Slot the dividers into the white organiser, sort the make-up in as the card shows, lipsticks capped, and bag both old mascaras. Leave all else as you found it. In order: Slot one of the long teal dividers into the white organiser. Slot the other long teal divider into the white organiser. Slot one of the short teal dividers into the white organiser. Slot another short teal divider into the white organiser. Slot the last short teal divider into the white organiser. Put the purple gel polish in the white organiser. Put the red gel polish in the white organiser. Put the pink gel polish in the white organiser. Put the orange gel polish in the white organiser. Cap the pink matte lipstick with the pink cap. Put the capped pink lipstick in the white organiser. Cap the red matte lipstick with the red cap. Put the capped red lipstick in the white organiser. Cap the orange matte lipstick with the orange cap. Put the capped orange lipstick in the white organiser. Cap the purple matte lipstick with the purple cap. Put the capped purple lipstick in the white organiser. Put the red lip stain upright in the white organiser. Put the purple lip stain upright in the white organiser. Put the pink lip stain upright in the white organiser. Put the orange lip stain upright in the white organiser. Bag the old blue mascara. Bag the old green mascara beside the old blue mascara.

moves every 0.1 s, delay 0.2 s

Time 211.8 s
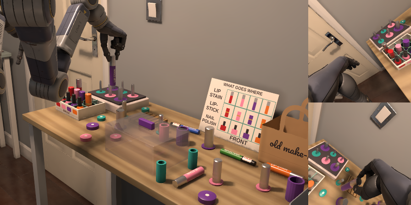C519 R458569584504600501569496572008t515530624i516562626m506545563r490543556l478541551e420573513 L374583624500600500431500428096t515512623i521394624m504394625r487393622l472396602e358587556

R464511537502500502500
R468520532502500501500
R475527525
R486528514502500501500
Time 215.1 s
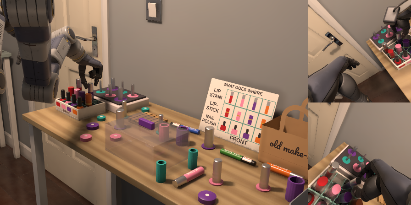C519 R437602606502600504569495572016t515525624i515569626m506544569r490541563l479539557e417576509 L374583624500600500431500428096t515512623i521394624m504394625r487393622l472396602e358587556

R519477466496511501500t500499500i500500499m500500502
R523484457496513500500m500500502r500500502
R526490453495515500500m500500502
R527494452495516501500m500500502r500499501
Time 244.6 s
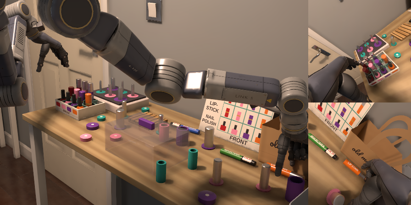C519 R588620473490598486561517578071t515488623i515605623m506543574r490541566l479539559e505560471 L403583596500600500430500428096t515512623i521394624m504394625r487393622l472396602e386587529

R494506494e498501501
R492503492
R491500491
R490499490
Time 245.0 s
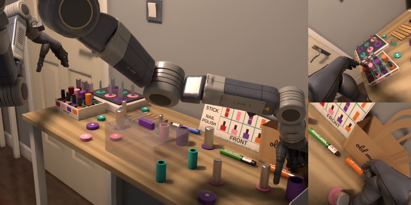C519 R587624471490599486561517578071t515488623i515605623m506543574r490541566l479539559e504561472 L403583596500600500430500428096t515512623i521394624m504394625r487393622l472396602e386587528

R490499492
R494499495
R498498498
R500487499
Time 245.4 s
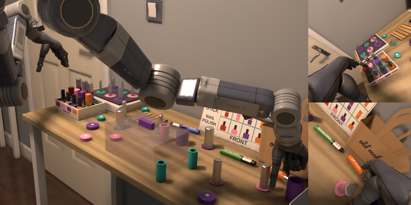C519 R583624467490599486561517578071t515488623i515605623m506543574r490541566l479539559e502564472 L403583596500600500430500428096t515512623i521394624m504394625r487393622l472396602e386587528

R500475500
R499469501
R499469501
R499480500
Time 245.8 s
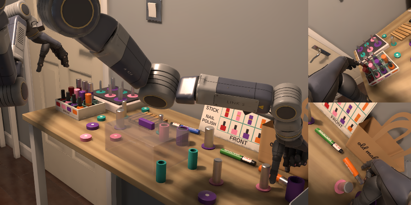C519 R583615467490599486561517577071t515488623i515605623m506543574r490541566l479539559e502562473 L403583596500600500430500428096t515512623i521394624m504394625r487393622l472396602e386587528

R499493499
hold
hold
hold
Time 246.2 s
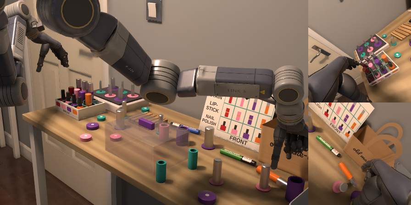C519 R583610467490599486561517577071t515488623i515605623m506543574r490541566l479539559e503561474 L403583596500600500430500428096t515512623i521394624m504394625r487393622l472396602e386587528

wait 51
R500499500500501500500t500506502i500494502
R500499499500502499500t500517502i500483502
R500500499500502498500t500517501i500482501
R500500499501503498500t500512500
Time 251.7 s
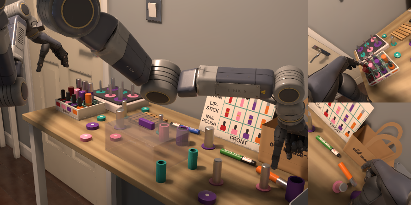C519 R583610467490599486562517577062t515494624i515599625m506543574r490541566l479539559e502561474 L403583596500600500430500428096t515512623i521394624m504394625r487393622l472396602e386587528

R500500499501504497500t500509500i500489500
R501501499500505497500t500514500i500487500
R501501499500505497500t500514500i500487500
R501500498500506496500i500489500e494502506
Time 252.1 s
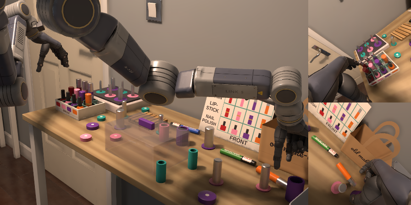C519 R584611467493599487567514573037t515510625i515581625m506543574r490541566l479539559e500563475 L403583596500600500430500428096t515512623i521394624m504394625r487393622l472396602e386587528

R501500498500506495500t500508500i500495500
R501500499500506496500t500501500i500496500
R501500498500505497500t501503500
R501501498500505497500
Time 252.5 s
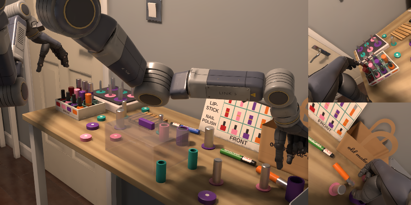C519 R585611467498599488573510568021t515521625i515571625m506543574r490541566l479539559e497564477 L403583596500600500430500428096t515512623i521394624m504394625r487393622l472396602e386587529

R501500499501504497500t500507499i500494499m500500498r500500499l500501499
R501500500501503497500t500502500i500498500m500501500r500499500l500500501
R500500499500502498500t500507499i500493499m500500499r500500499l500501500
R499500499500502499500t500499500i500502500m500500501r500500501l500500501
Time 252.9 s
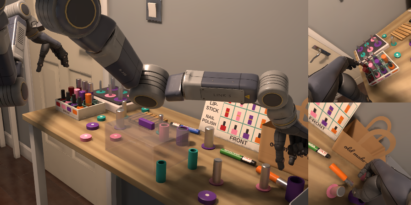C519 R586612466501599489578506562015t515525624i515567625m506543573r490541565l479539559e495565478 L403583596500600500430500428096t515512623i521394624m504394625r487393622l472396602e386587529

hold
hold
hold
hold
